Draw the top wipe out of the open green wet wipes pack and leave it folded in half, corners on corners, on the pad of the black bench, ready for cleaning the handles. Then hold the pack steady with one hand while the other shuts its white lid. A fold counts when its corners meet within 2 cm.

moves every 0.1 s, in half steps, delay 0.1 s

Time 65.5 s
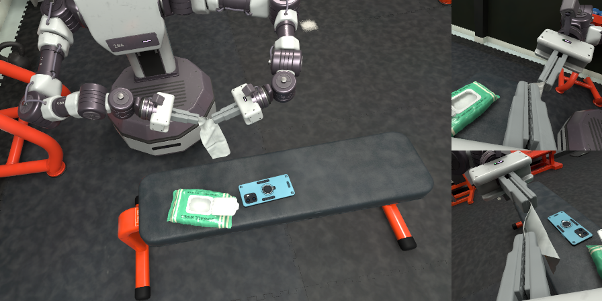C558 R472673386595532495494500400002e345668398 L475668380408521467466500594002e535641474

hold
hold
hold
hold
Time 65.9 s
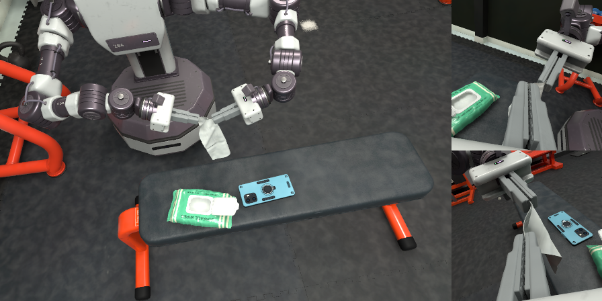C558 R472674386595532495495500400002e345668398 L475668380408521467466500594002e535641474

hold
hold
hold
hold
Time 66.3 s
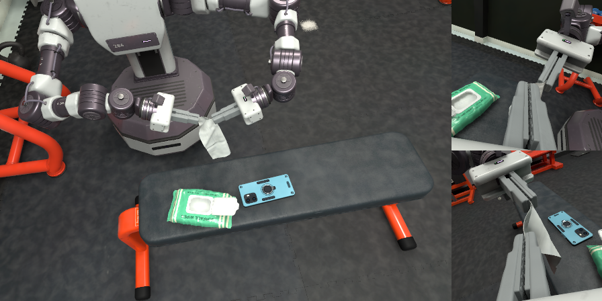C558 R472674386595532495495500400002e345668398 L475668380408521467466500594002e535641474

hold
hold
hold
R504498512500496500500
R510498523500492500500
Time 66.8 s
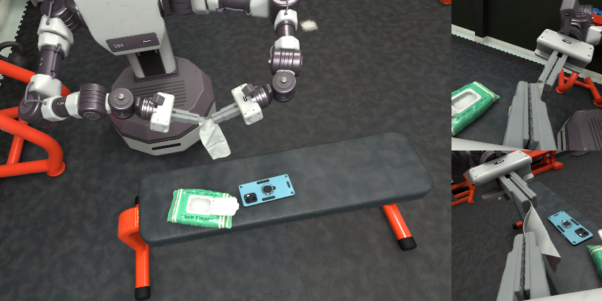C558 R472674386595532495495500400002e345668398 L475668380408521467466500594002e535641474

R517498528500490500500
R518498526499492498500
R521498524499492498500
R520498520500494500500
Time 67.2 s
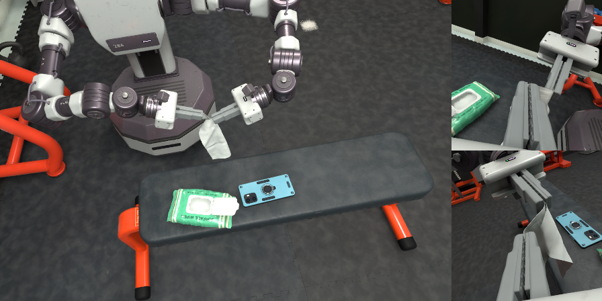C558 R475674391595532501501500400002e348667398 L475668380408521467466500594002e535641474

R511498511
hold
R498498501
hold
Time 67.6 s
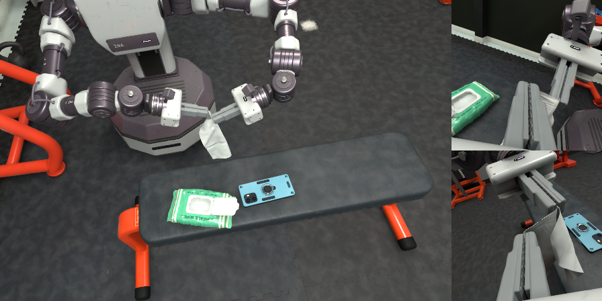C558 R478674393595532503503500400002e351667398 L475668381408521467467500594002e535641474

hold
hold
hold
hold
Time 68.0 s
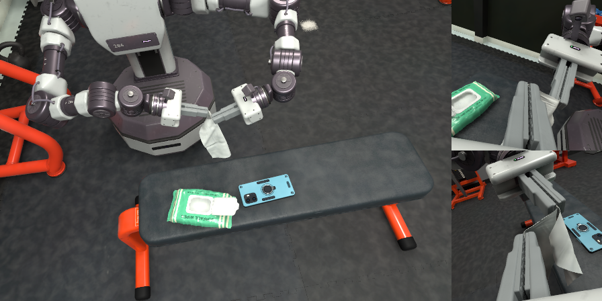C558 R478674393595532503503500400002e351667398 L475668381408521467467500594002e535641474

hold
hold
hold
hold
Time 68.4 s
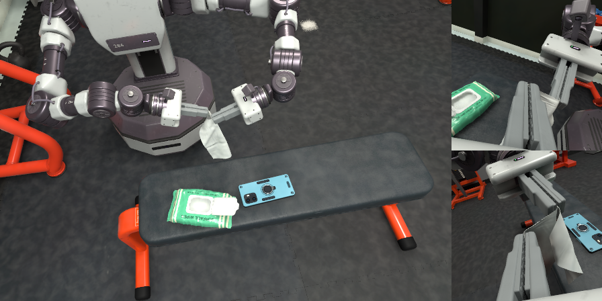C558 R478674393595532503503500400002e351667398 L475668381408521467467500594002e535641474

hold
hold
hold
hold
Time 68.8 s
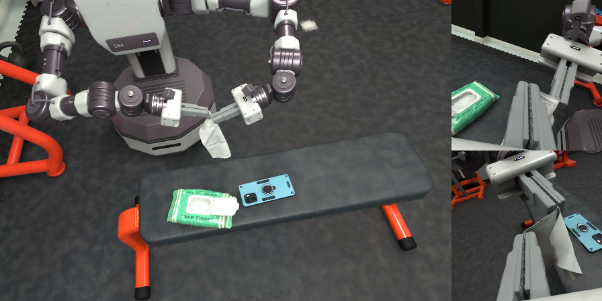C558 R478674393595532503503500400002e351667398 L475668381408521467467500594002e535641474

hold
hold
hold
R510506490501500504500 L511506489502502493500
R524514476500500510500 L527516476505506484500
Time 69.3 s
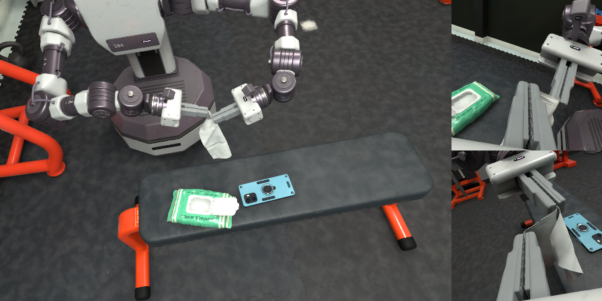C558 R478674393595532503503500400002e351667398 L475668381408521467467500594002e535641474

R531524465500502513500 L534526466507510477500
R523532464500502516500 L529532465509510473500
R498540471500502516500 L505540471508510468500
R471544479500502516500 L478546479508508468500
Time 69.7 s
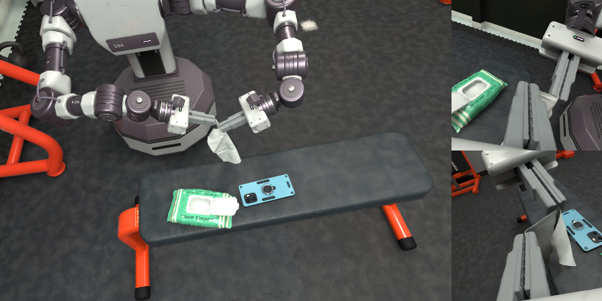C558 R483678386592539503502501400002e358663397 L481674375410534474472500596002e531635463

R451548485498504514500 L459550486507506469500
R447548491498502514500 L454550490505506474500
R445546492501502514500e465498497 L453546491504504476500
R444546493501502514500 L453546491506504475500
